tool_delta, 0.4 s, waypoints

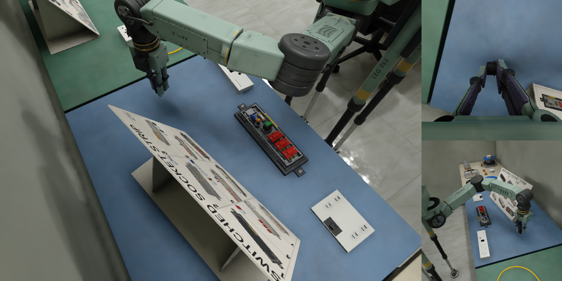R -170 561 524, -1 100 0, 88 1 -48, 19. Base. Camera 632, -2 86 51, 100 2 0

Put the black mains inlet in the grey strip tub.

R520569494499501424490 B500500500
